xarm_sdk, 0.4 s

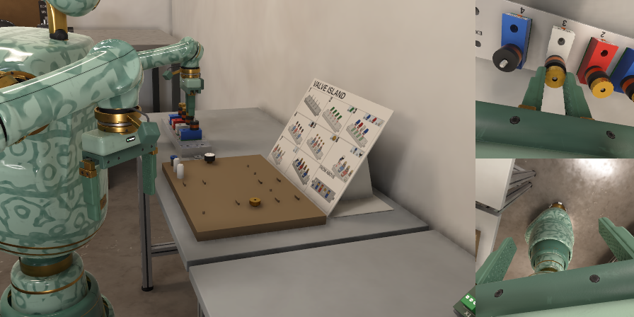R 311 -340 182, 0 0 -100, -50 -86 0, 110. L 279 596 88, 0 0 -100, -40 92 0, 24. Base. Camera 531 -1057 520, -5 94 -34, 100 6 3
right.set_servo_cartesian([311.1, -339.8, 182.1, -179.9, -0.1, -30.3])
right.set_gripper_position(850)
left.set_servo_cartesian([278.8, 596.3, 88.2, -179.9, 0.1, -156.7])
left.set_gripper_position(186)
base.move(0.0, 0.0, 0.0)

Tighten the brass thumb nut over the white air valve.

right.set_servo_cartesian([310.9, -340.5, 181.9, -179.9, 0.0, -30.3])
left.set_servo_cartesian([278.3, 596.0, 89.8, -179.9, 0.1, -161.4])
left.set_gripper_position(1)
base.move(0.0, 0.1, 0.0)
